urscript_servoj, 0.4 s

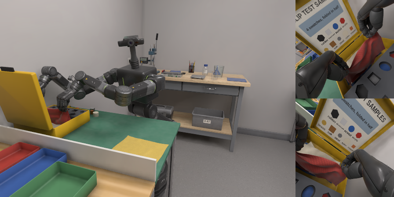R joints 73 26 -20 80 45 -89 -2, 673 -246 932, 10 4 -99, 93 35 11, 0, tips 16 47 121, 22 55 124, 4 55 124, -13 52 122, -27 54 110. L joints 95 3 -74 83 41 -89 79, 597 -99 911, 12 -13 -98, -99 -6 -11, 0, tips 15 -40 123, 21 -54 126, 4 -52 124, -12 -47 122, -28 -49 109. Torso joints 172. Base. Camera 1091 972 1307, -74 -61 -29, -64 77 2
servoj([1.2747, 0.4587, -0.3526, 1.3915, 0.7786, -1.5599, -0.0390]) # right
rq_move(255) # right
set_thumb([0.016, 0.047, 0.121]) # right
set_index([0.022, 0.055, 0.124]) # right
set_middle([0.004, 0.055, 0.124]) # right
set_ring([-0.013, 0.052, 0.122]) # right
set_little([-0.027, 0.054, 0.110]) # right
servoj([1.6544, 0.0474, -1.2887, 1.4464, 0.7107, -1.5565, 1.3747]) # left
rq_move(255) # left
set_thumb([0.015, -0.040, 0.123]) # left
set_index([0.021, -0.054, 0.126]) # left
set_middle([0.004, -0.052, 0.124]) # left
set_ring([-0.012, -0.047, 0.122]) # left
set_little([-0.028, -0.049, 0.109]) # left
set_torso([0.172])
set_base([0.000, 0.000, 0.0000])

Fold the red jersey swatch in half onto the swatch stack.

servoj([1.2630, 0.4576, -0.3507, 1.3929, 0.7743, -1.5378, -0.0428]) # right
set_thumb([0.017, 0.055, 0.117]) # right
set_index([0.021, 0.047, 0.121]) # right
set_middle([0.004, 0.052, 0.123]) # right
servoj([1.6511, 0.0519, -1.2929, 1.4401, 0.6961, -1.5476, 1.3756]) # left
set_thumb([0.017, -0.058, 0.116]) # left
set_index([0.020, -0.041, 0.121]) # left
set_middle([0.004, -0.049, 0.123]) # left
set_base([0.000, 0.000, 0.0001])
